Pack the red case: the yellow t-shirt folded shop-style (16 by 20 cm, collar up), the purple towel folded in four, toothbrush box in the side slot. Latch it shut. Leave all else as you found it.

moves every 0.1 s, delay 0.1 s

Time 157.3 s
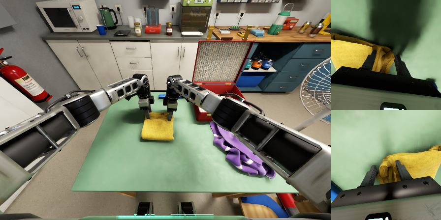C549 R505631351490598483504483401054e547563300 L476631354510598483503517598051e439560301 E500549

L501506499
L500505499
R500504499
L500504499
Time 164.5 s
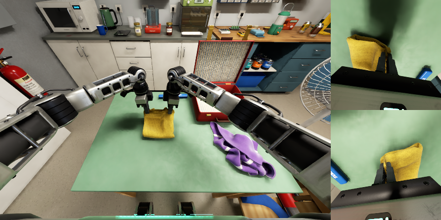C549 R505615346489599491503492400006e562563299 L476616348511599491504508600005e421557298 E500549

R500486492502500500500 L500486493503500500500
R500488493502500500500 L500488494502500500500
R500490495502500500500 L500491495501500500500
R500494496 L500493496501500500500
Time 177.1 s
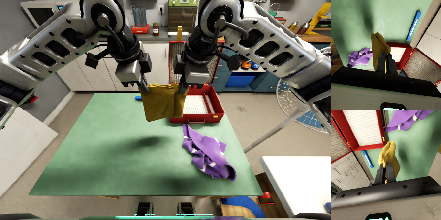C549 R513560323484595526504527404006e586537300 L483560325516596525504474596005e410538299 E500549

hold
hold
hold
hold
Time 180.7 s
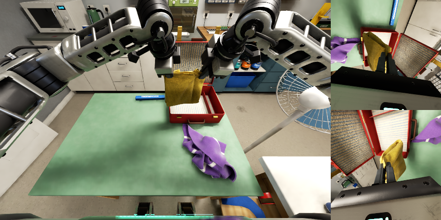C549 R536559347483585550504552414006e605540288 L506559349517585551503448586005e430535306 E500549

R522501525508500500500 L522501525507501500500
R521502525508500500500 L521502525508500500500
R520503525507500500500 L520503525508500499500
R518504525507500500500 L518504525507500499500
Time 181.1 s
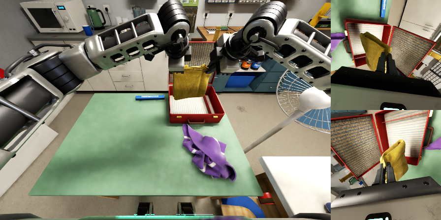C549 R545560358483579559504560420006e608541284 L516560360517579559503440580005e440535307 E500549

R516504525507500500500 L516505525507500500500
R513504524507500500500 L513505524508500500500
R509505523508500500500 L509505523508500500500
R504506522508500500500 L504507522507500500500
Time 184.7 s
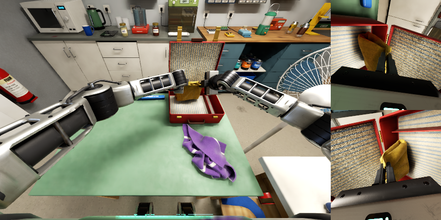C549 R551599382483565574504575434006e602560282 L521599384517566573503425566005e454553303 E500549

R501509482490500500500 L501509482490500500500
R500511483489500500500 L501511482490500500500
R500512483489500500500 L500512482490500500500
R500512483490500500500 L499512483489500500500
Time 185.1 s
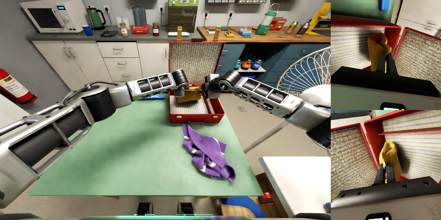C549 R551603374483576562504564423006e604559282 L522603376517576563503436577005e452555303 E500549

R500513484489500500500 L500513484489500500500
R500515485488500500500e499496503 L500514485488500500500
R500515485488500500500 L500515485487500500500
R500515485487500500500 L500515485487500500500
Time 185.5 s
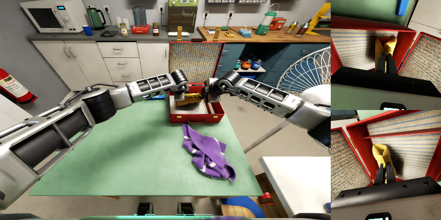C549 R551609368483584551504552415006e604558282 L522609370517585550503449586005e453556302 E500549

R500516486487500500500 L500516485487500500500
R500516487487500500500 L500517486487500500500
R500517488487500500500 L500517487488500500500
R500516489488500500500 L500516488488500500500
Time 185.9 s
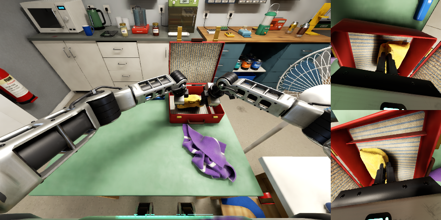C549 R551617361483593531504532405006e601559284 L522617363517594531503468595005e457558301 E500549

R500516489489500500500 L500516489489500500500
R500516490490500500500 L500516490490500500500
R500514492491500500500 L500514491491500501500
R500511494493500500500 L500510493493500500500
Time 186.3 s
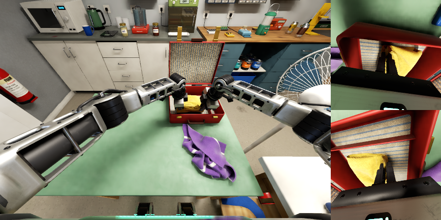C549 R551624357482597517504517402006e597560286 L522624359517597516503484599005e463558299 E500549

R500508496495500500500 L500507495495500500500
R499504498497500500500 L500504497
R500501499 L500501499
hold
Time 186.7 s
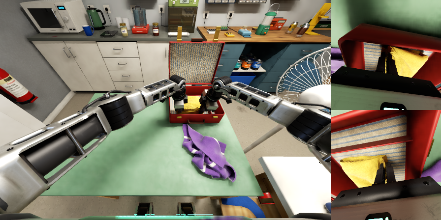C549 R551626356482598512504513401006e596561287 L522626357517598512503488599005e465558298 E500549

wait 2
R501500498498500500500 L500500498498500500500
R501500495497500500500 L500500496
R500500494497500500500 L500500495497500500500
R500501494497500499500 L499501494497500500500
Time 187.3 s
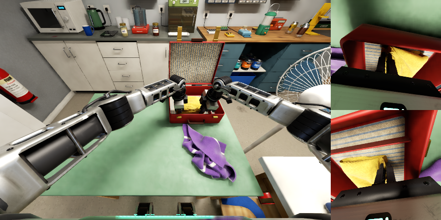C549 R551626355482598510504511401006e596561287 L522626357517598510503489599005e465558298 E500549

hold
R500500499
hold
hold
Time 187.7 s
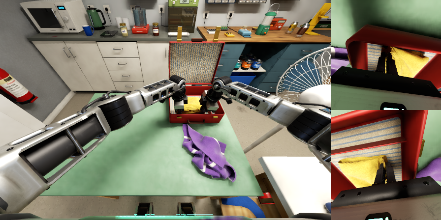C549 R551626353483598508504509400006e596561287 L522626355517598508503491600005e464559298 E500549

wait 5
R500501499
R500501499500500500518 L500500500500500500519
hold
hold
hold
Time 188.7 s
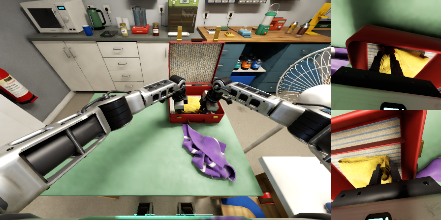C549 R551626353483598508504509400024e596561287 L521626355517598508503491600024e464559298 E500549

R500499500
hold
hold
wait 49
R500498498499500501500 L500498496498500500500
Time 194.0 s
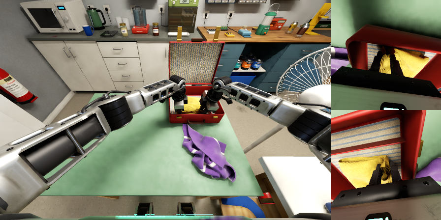C549 R551626353483598508504509400024e596561287 L522626355517598508503491600024e464559298 E500549

R500496496497500501500 L500495493497500499500
R500492496496500500500 L500492491496500499500
R499488496496500500500 L500489491496500500500
R499484496496500500500 L501484492496501500497
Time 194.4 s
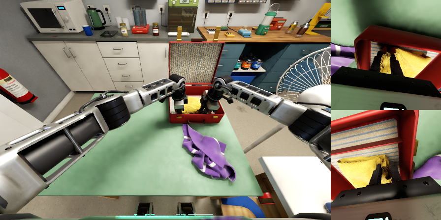C549 R551623351483598504504504400024e597560287 L522623352518598503503496600024e462558299 E500549

R500480497497500500500 L500480494497501500500
R500479498 L500479496499500500500
R500480498501500500500 L500480497501499500500
R500479498503500500500 L500479498503500500500
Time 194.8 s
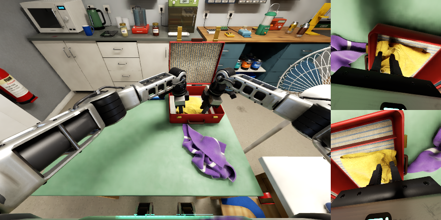C549 R551616350483598500504501400024e598557288 L522616350518598501504499600021e459557301 E500549

R500479498504500500500 L500479499504500500500
R500480499504500500500 L500480499503500500503
R500480499504500500500 L500481499503500500500
R501481498504500500500 L498482498504500500500
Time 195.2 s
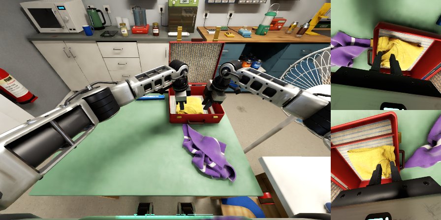C549 R551607349483598506504507400024e601554286 L522607349518598505503494600024e455554302 E500549

R502483498504500500500 L496483498505500500500
R503484498505500500500 L492484498505500500500
R505485497505500500500 L488485497505500500500
R506487497505500501500 L486486497505500500500
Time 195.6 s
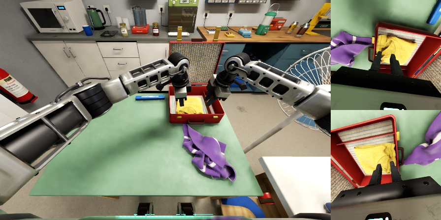C549 R552599349483598513503514401024e605551284 L520599348518598513503487599024e449552304 E500549

R506489497504500501500 L486488497504500500500
R505492498503500500500 L488492498503500500500
R504494499 L491495498
R503497499501500500500 L495498499
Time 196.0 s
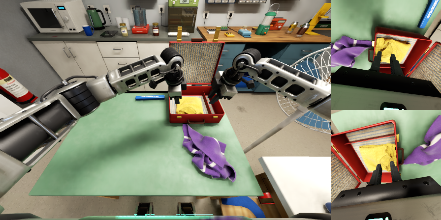C549 R555593347482596519503520402024e609549281 L513593347518596520503480598024e440552304 E500549

hold
R500500500
hold
hold
hold
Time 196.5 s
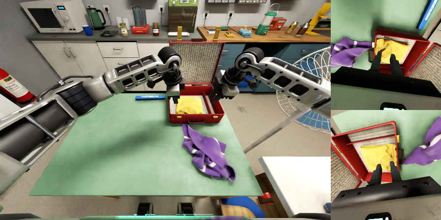C549 R555593347482596520503521402024e610549280 L513593347518597519503480598024e439552304 E500549

R501500500500498499516 L503503503501500500492
R502500499500497499500 L505506506
R503500498499496499500 L507509509500500500493
R504500497499494498500 L508512512
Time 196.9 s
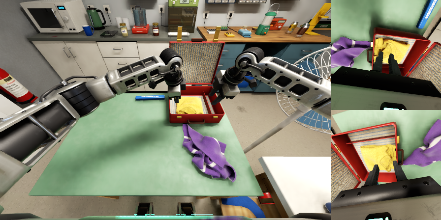C549 R556593347483597519508520402040e610549280 L515595349518596520503479598008e442552304 E500549

R505500496500492498500 L509515513500500501497
R506501494499492497500 L510517514
R506501493499492497500 L510518513501500500497
R506500492499492497500 L508519513
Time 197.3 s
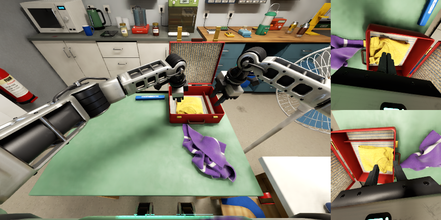C549 R558593345484597516519519404040e610548279 L518602355517597520503480598000e448552304 E500549

R505500491499492498500 L506519512
R505500491499492498500 L506519510
R506500490499491497500 L505520510
R505500490499490496500 L504521509
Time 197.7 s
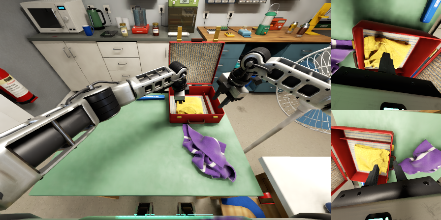C549 R561593340486598513533516407040e613547277 L521612360517596520503479598000e458554302 E500549

R505500489500488496500 L503524509499500500500
R506500487500487495500 L503526508
R505500485499487495500 L503523506499500500500
R503500484499486496500 L501518503498500500500
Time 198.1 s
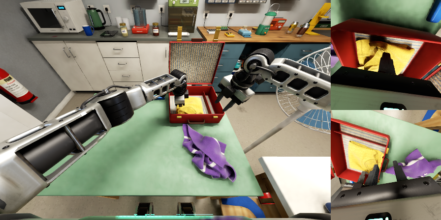C549 R563593335491599510549514414040e614546275 L523621363517597518503481598000e466555299 E500549

R502500483500485496500 L500512498497500500500
R501500482500485496500 L500506492496500500500
R500500481500484496500 L500504486495500500500
R500500481500484496500 L500503482495500500500
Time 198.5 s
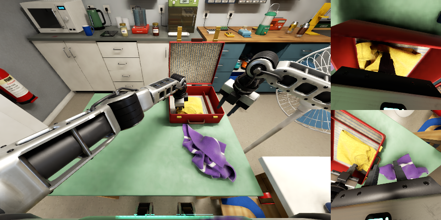C549 R564593328495599509568510428040e617545272 L523626361517598513503486599000e473555297 E500549

R500500480501485496500 L500503477494500500500
R500500480502485496500 L499502473493500500500
R499500481501484496500 L499499478494500500500
R499500482501484497500 L499495487496500500500
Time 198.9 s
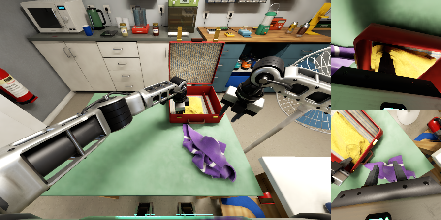C549 R563593318499599510586506449040e620544267 L523627350517598504503496600000e463560298 E500549

R497501482501485498500 L499486494
R495501483500486498500 L498477497
R494500486499486498500e503495498 L498473498500501500500
R495500489500487499500 L497473498501501500500
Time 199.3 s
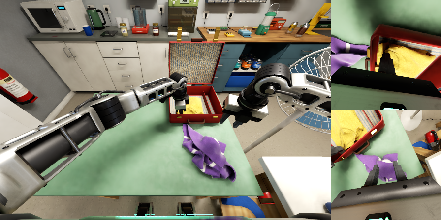C549 R562593311500599511595503470040e622542265 L522618348517598502504497600000e458558300 E500549

R495500491501489499500 L496474499502502501500
R494501492501492499500 L495476499503504501500
R494501493500493499500 L494478499504504500500
R495502494500492499500 L493478499505504500500
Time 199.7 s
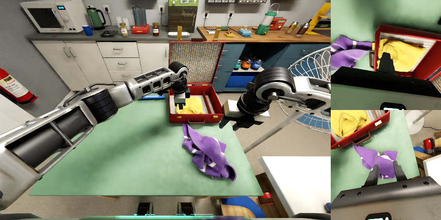C549 R559593307500599512599502484040e622542265 L520607348517598506508492599000e451555302 E500549

R495503495501492499500 L492478499505504500500
R495503495501493499500 L491478499504504501500
R495503496501494499500 L491480499503504501500
R496503498501494500500 L492482500503503500500
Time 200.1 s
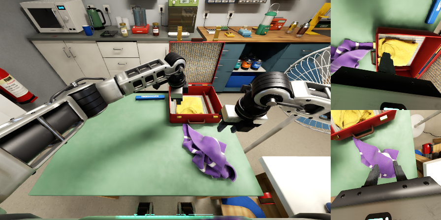C549 R557594305501599513600500495040e621543265 L516597347517598512515485598000e445552304 E500549

R497503500501495500500 L493486500503502500500
R498502500500497499500 L495491500502502500500
R499501500500498500500 L497495500
R500500500
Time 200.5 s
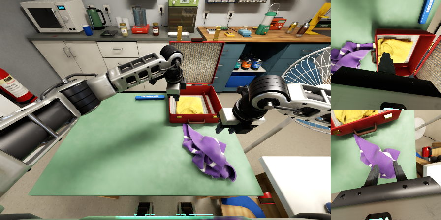C549 R556595305500599514600500500040e621543266 L514593347517597515517482597000e442550304 E500549

hold
hold
R502501500499498500496 L496499499500503501540
R505503501499495500500 L490497497501506503500
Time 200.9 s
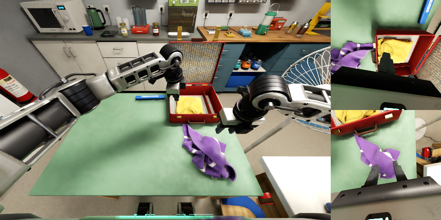C549 R556595305500599514600500501039e621543265 L514592347517597515518482597000e442550304 E500549

R507506501499491500500 L484495496501508504500
R508508501498488500500 L480493495501510504500
R510508501497487500500 L477492494502513505500
R511509502498486500500 L474492494502514506500
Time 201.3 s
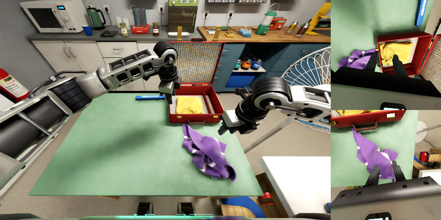C549 R560598305497599510598501519036e623543262 L505589345513598515535482592040e434548304 E500549

R511510502498485500500 L473492494502514507500
R510509501497484500500 L473492494501515507500
R509509501497484500500 L473493494501515506500
R508510501498485500500 L473494495502514506500
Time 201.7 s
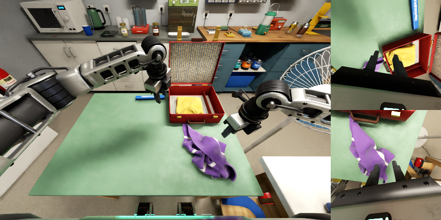C549 R564602306496600506592502539036e624542259 L494586342507599515554484583040e427546304 E500549

R507510500498485501500 L473494495502514506500
R506509500497485501500 L474493495501515506500
R505509500497486500500 L474494495501515506500
R504510500498486499500 L473495495502514506500
